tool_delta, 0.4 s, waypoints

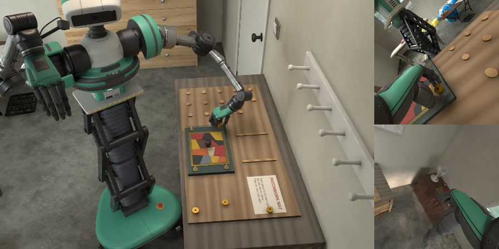R -373 629 822, 0 100 0, 54 0 -84, 96, tips 15 -12 123, 21 106 124, 4 106 125, -13 107 122, -28 104 102. L 117 1257 1426, -4 100 1, 99 4 -9, 28, tips 16 -24 124, 24 -67 126, 6 -66 125, -10 -40 60, -22 -40 54. Base. Camera 1319, -2 66 75, 100 4 0

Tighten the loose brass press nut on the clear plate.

R500500500 L500500499500498449501t499499500i500499500m500498500r500500503l500500503 B500500500
